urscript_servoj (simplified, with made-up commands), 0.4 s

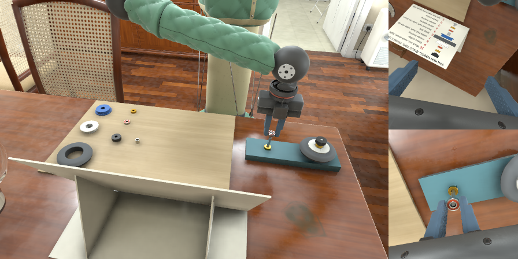R joints 81 19 -95 86 -98 81 -106, 818 65 91, 0 0 -100, 11 99 0, 21. L joints 94 31 -69 83 88 -86 53, 934 76 512, 30 -33 -90, 5 94 -33, 110. Torso joints 682. Camera 1414 -126 578, -77 -5 -64, -7 100 1
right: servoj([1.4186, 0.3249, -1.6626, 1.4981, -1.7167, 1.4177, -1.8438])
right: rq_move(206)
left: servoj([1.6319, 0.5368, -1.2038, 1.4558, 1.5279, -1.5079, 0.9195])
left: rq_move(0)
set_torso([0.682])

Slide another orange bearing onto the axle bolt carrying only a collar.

right: servoj([1.4035, 0.3221, -1.6702, 1.4886, -1.7289, 1.4037, -1.8470])
right: rq_move(220)
